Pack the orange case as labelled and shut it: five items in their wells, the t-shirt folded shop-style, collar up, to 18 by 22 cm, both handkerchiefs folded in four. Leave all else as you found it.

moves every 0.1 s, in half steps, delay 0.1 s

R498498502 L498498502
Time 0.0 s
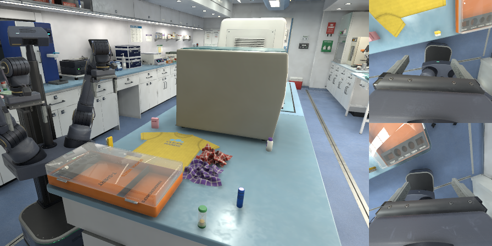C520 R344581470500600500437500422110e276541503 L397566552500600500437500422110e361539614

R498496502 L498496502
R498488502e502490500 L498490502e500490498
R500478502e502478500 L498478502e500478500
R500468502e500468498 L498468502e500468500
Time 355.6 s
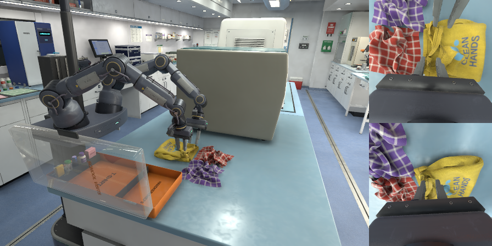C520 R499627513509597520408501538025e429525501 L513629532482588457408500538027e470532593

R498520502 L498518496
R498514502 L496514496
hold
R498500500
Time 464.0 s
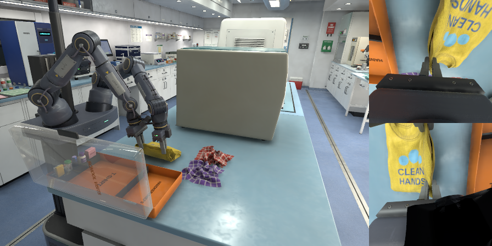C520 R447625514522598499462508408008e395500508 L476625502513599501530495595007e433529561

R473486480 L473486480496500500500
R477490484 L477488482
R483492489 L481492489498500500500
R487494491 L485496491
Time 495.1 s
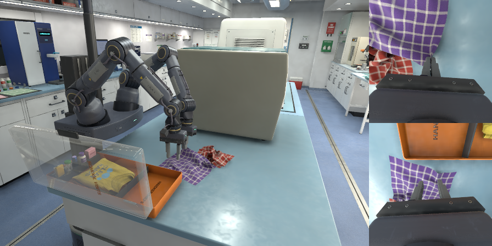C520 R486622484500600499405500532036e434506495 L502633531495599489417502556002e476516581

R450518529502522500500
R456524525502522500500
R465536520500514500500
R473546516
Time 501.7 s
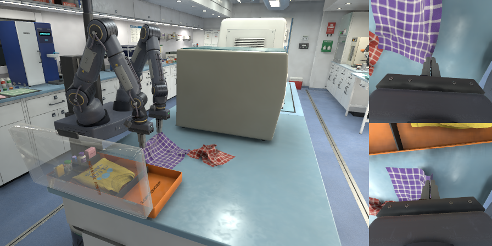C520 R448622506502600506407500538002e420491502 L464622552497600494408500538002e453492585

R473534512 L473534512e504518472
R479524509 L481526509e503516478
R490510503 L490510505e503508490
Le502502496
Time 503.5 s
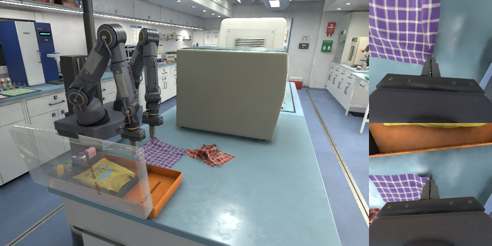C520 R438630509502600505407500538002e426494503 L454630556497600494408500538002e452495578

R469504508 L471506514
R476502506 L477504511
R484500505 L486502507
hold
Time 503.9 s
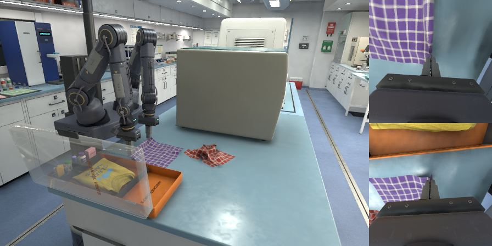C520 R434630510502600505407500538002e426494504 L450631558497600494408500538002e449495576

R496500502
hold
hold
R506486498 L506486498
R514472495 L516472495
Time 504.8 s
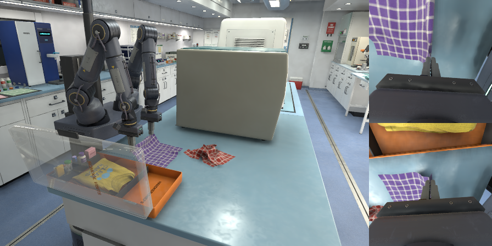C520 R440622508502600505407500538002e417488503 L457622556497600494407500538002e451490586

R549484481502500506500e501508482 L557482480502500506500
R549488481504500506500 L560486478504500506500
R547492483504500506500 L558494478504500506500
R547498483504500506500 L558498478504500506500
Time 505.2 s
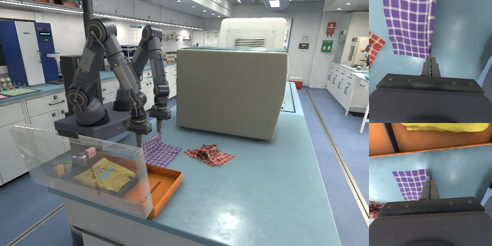C520 R452619503497600507408494538002e418490499 L471619550492600496408494538002e458493589

R545508483503500508500 L557508480503502508500
R543518483503500508500 L555518480501502508500
R541526483503498508500 L551528479501500508500
R537532484501498508500 L545532481504500506500
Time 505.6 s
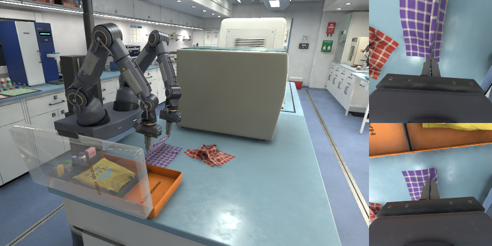C520 R461621499491599509408488538002e426497497 L482621546486599498408488538002e467502587

R531536488502500506500 L537536484504500506500
R523534491502500504500 L527534490
R514528493 L516528495500500502500
R508520497 L510520497500500502500
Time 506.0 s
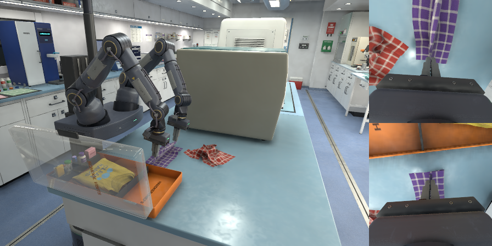C520 R467629497486598511409483537002e434505495 L490629543482598500409483538002e473511584

R504510500500500500500 L504510498
R500502500
hold
hold
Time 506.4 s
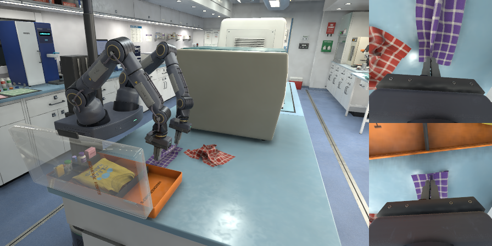C520 R468631496486598511409483537002e435507495 L491631542481598500409483538002e474512583

hold
hold
R500498502502500502538 L500498502502502500538
hold
hold
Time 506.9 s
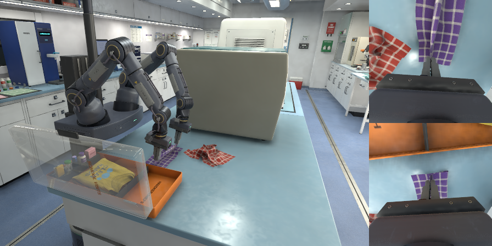C520 R468631496485598512409482537002e435507494 L491631542481598501409482539002e474512583

R498498502
hold
hold
R500492502 L498492500
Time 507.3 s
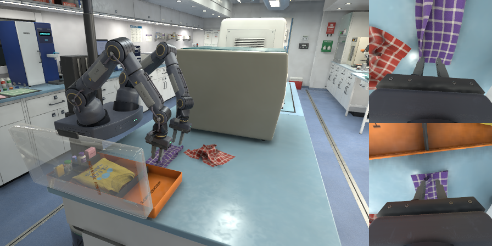C520 R468631496485598512409482537039e435507494 L491631542481598501409482539040e474512583

R500482502 L498482500
R496466502498500496500 L496466502498500496500
R494454504497500492500 L494454504497500492500
R492448505495500490500 L494448506495498490500
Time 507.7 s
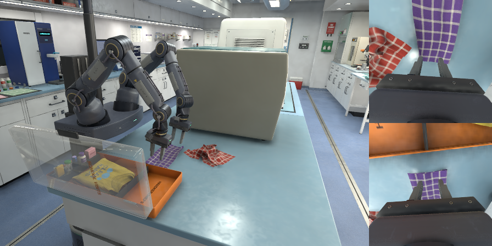C520 R468626496487599511408484537040e430502496 L491626542483599500409484539040e471507585

R493456508495500490500 L493456508495498490500
R496472506 L496472506
R498490502500500498500
hold
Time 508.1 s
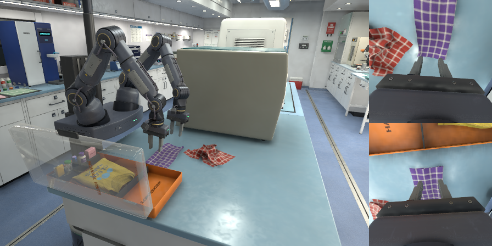C520 R467618497493599508408490537040e425496497 L490618543489599497408491538040e468501588

hold
hold
L498498502500500498500
R496498502
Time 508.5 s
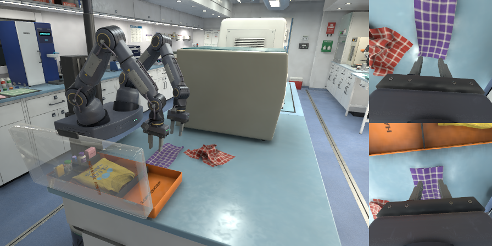C520 R467619497493599509408490537040e425496497 L490619543489599497408491538040e467501588

hold
hold
hold
R500498504498492498500 L500496506
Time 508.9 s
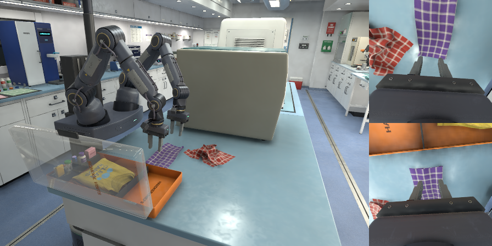C520 R467618497493599509408490537040e425496497 L490619543489599497408491538040e467501588

R501498508498484498500 L501494510
R503498512500476498500 L505492514498500498500
R505498512500470496500 L507492516498500496497
R505498514498468496500 L507490518498500496500
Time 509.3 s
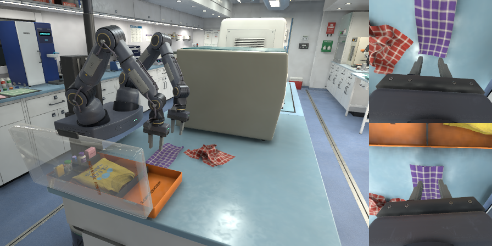C520 R468618499494600507403493521040e425496498 L491617546491600496408493538040e467500590

R505500516498468496500 L505490518
R505500516500468496500 L507492518498500498500
R505498514500468498500 L507492516498500496500
R507498514498466498500 L505492516
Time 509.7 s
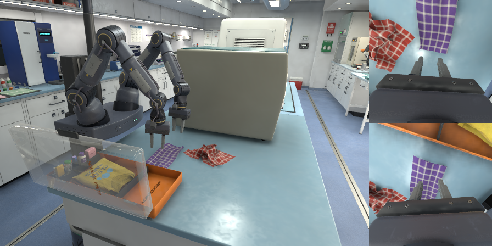C520 R469618502495600505400495497040e426496498 L493616549493600495408495538037e466498594

R507500516498468496500 L505492516498500496500
R505500518500468496500e503504492 L507492516
R505498516500468496500 L505494514
R507498516500468496500 L503494514500500498497
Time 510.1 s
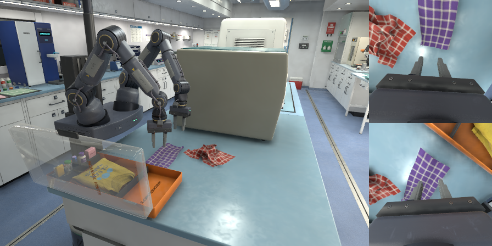C520 R471618506496600504404498472040e426497497 L494614552495600494408497539037e466496596

R507500516500468496500 L503494514498500496500
R505500518498466498500 L505494514
R505500518498468498500 L505496512
R507500520500468498500 L505496512
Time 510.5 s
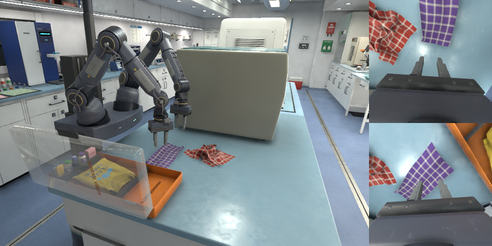C520 R473619510498600502415499447040e428498498 L496613556496600494408499538034e466495598

R507504520500468498500 L505496512500500498500
R507506520498468498500 L503496512
R509508523498468498500 L505496510
R509510523498468498500 L505496510
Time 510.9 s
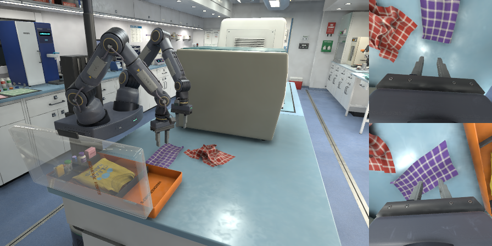C520 R475620514498600501429500430040e430499499 L497613558497600494408500538034e466494600

R507514522500468498500 L505496510
R505518520500468498500 L505498510
R505520518498468498500 L503498508
R505522516498468498500 L504498506
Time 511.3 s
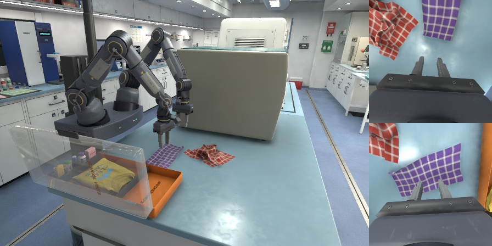C520 R476624518499600500449500414040e434502500 L499613560497600494408500538034e466494602

R503528514500470498500 L502498506
R501542510500480498500 L502498506
R502554506
R500550504 L500498504
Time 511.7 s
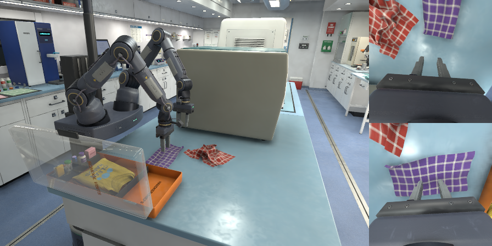C520 R477633521500600500462500408040e440508502 L499612561497600494408500538034e466494602

R500536502500500500500e520530499
R500516500
R498504500
hold
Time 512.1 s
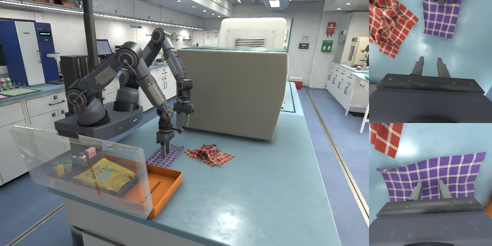C520 R478638521500600500462500408040e442512502 L499612561497600494408500538034e466494603

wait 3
L498500500
hold
hold
L498498500
hold
hold
R496502502
R496504502
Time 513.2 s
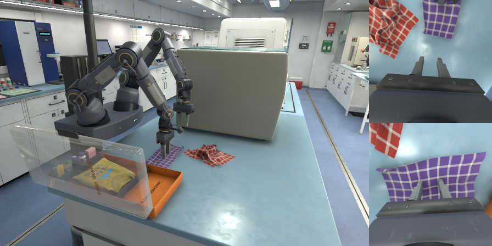C520 R477639521500600500462500408040e442512502 L499612561497600494408500538034e466494603

hold
R498500500500500500497
hold
hold
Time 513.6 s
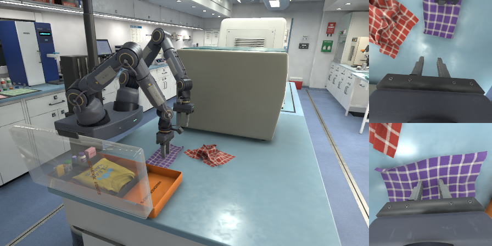C520 R477639521500600500462500408037e442513502 L499612561497600494408500538034e466494603

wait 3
R498500500
R498502500
R498504500
R498506502
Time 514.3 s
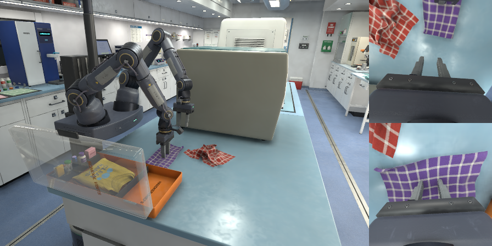C520 R477640521500600500462500408037e443513502 L499612561497600494408500538034e466494603

R498506502
hold
R498504500500500500495
hold
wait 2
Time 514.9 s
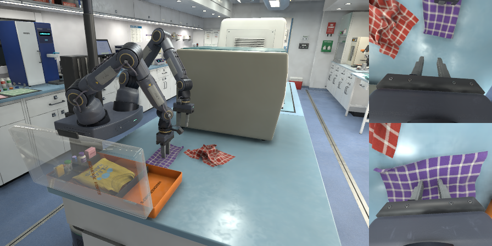C520 R477640521500600500462500408037e443513502 L499613561497600494408500538034e466495603

hold
hold
R498504502500500500495
hold
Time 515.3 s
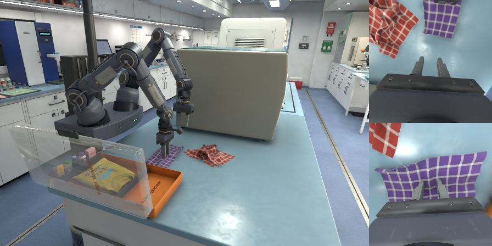C520 R477640521500600500462500408028e443513503 L499613561497600494408500538034e466495603

hold
hold
R498504500500500500495
hold
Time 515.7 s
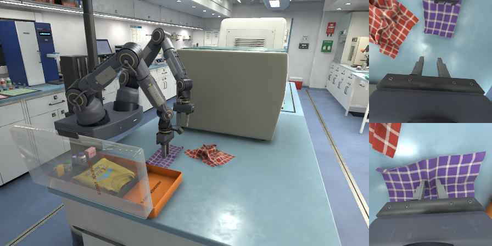C520 R477640521500600500462500408023e443513503 L499612561497600494408500538034e466495603

hold
hold
R498504500500500500495
hold
hold
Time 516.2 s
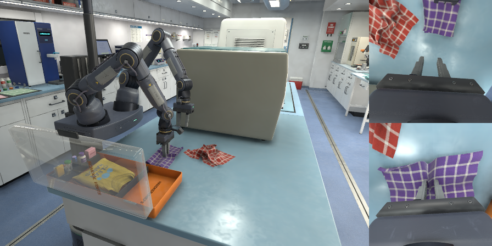C520 R477640521500600500462500408018e443513503 L499612561497600494408500538034e466495603

hold
R498504500500500500495
hold
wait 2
R496504500500500500496
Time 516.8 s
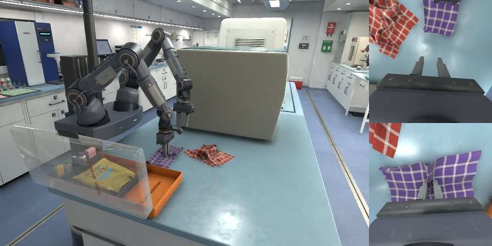C520 R478640521500600500462500408010e443513502 L499612561497600494408500538034e466495603

hold
hold
hold
R498504502500500500497
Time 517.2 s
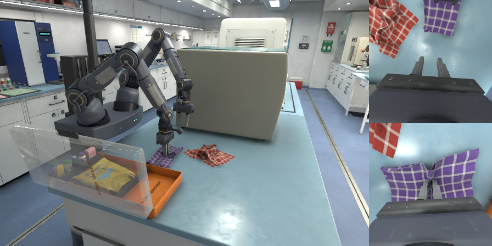C520 R477640521500600500462500408010e443513502 L499612561497600494408500538034e466495603

R498504502500500500497
hold
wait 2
R496504500500500500495
hold
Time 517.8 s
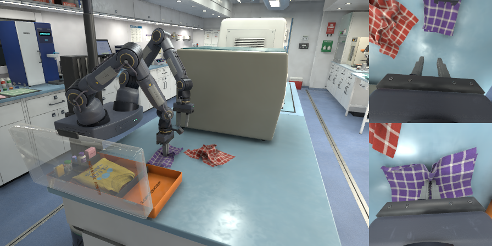C520 R477640521500600500462500408002e443513503 L499612561497600494408500538034e466495603

hold
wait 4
R498490500 L498500500
R498480500
R498466500
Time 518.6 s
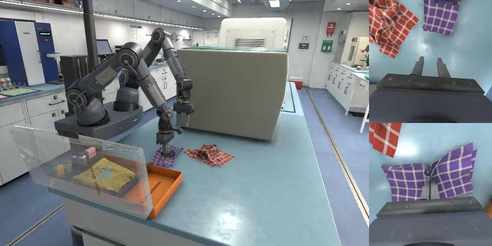C520 R478638521500600500462500408002e442512502 L499613561497600494408500538034e466495603

R498454500
R498448500
R498448500502500502500
R500448500
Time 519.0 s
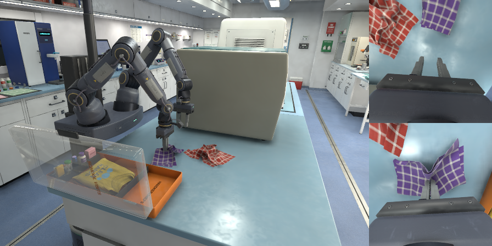C520 R477627521500600500462500408002e436505500 L499613561497600494408500538034e466495603

R500450498
R500448498
R500450498
R500456498
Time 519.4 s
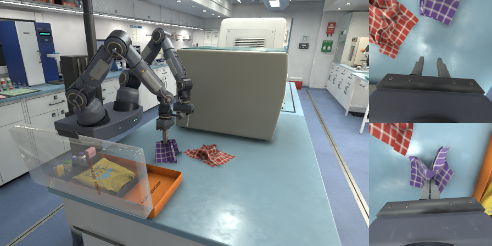C520 R478616520499600500462500408002e430499499 L499613561497600494408500538034e466495603

R500462498
R500470498
R500480498
R500488500
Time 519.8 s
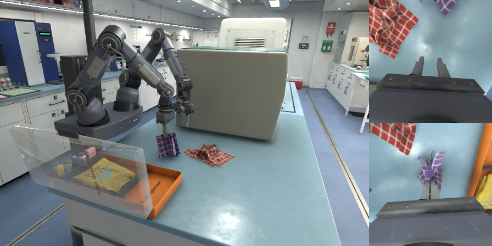C520 R478610520499600500462500408002e426497498 L499613561497600494408500538034e466495603

hold
hold
R498500500
hold
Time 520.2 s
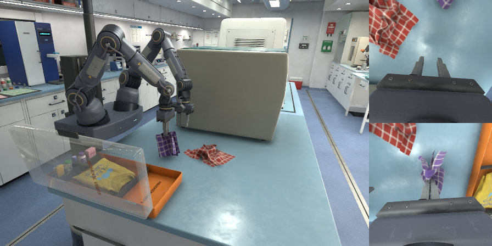C520 R478609520499600500462500408002e426496498 L499613561497600494408500538034e466495603

hold
hold
hold
hold
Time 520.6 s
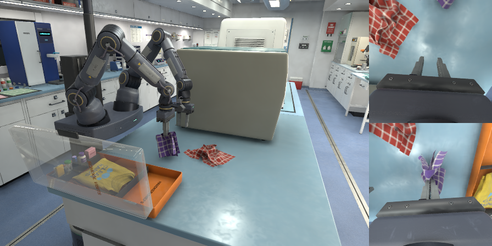C520 R478609520499600500462500408002e426496498 L499613561497600494408500538034e466495603

hold
hold
hold
hold
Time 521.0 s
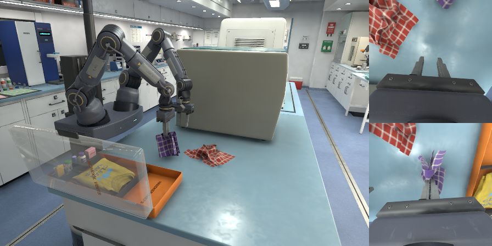C520 R478610520499600500462500408002e426496498 L499613561497600494408500538034e466495603

hold
hold
hold
hold
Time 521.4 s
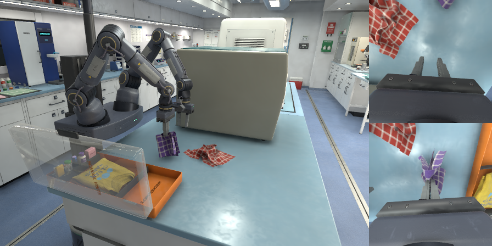C520 R478610520499600500462500408002e426496498 L499613561497600494408500538034e466495603

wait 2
R503492488502498498500
R510486473504498496500
R513480459508500495500
R516478447510500495500
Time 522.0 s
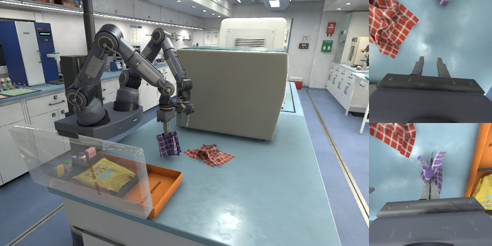C520 R480607514501600504462504407002e423496494 L499613561497600494408500538034e466495603

R516478441512500495500
R512480441512500495500
R508482440512500493500
R506486440512500493500
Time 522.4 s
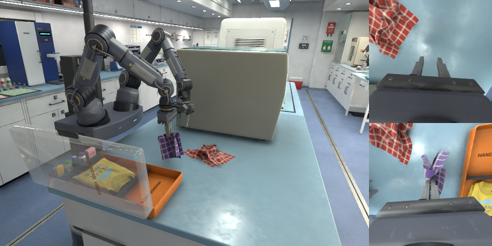C520 R483603501506599513463514408002e417498484 L499613561497600494408500538034e466495603

R502492438514500495500
R498496438514500495500
R494498439512500493500e475524452
R492500439512500493500
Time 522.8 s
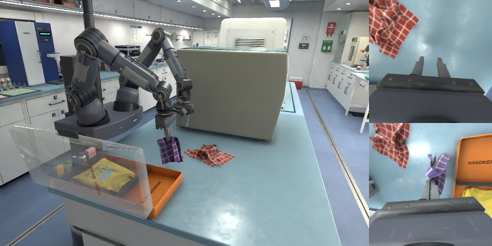C520 R483602487510597523464525410002e412502475 L499613561497600494408500538034e466495603

R490502439512500495500
R490504437514500495500
R488504441514500495500
R482506439512500495500
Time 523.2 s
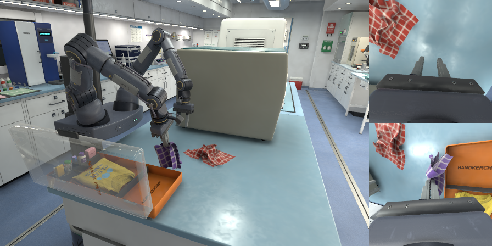C520 R481603474513593533465536413002e407508466 L499613561497600494408500538034e466495603

R480510441508500495500
R478518444
R477526448502500500500
R477534450
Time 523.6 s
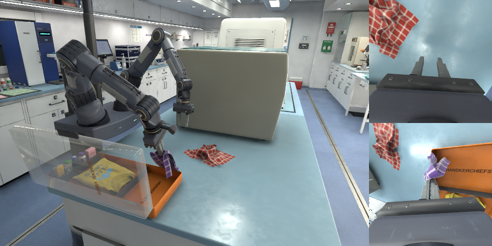C520 R477607461515591538466541415002e403513461 L499613561497600494408500538034e466495603

R479538453
R477540450496500500500
R477540450490502503500
R479542451486502505500
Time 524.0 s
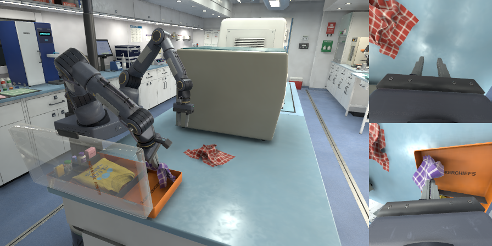C520 R472616450515593535465538414002e403519457 L499613560497600494408500538034e466495603

R479544451484500507500
R479542451484500507500
R477538450482500507500
R477534446480500507500
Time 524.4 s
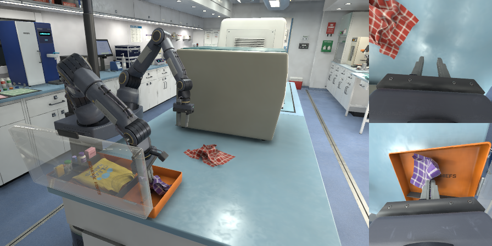C520 R468625439510597523464525410002e406523456 L499613560497600494408500538034e466495602

R477528450480500507500
R481522457482500507500
R486516469486500507500
R489510477488500505500
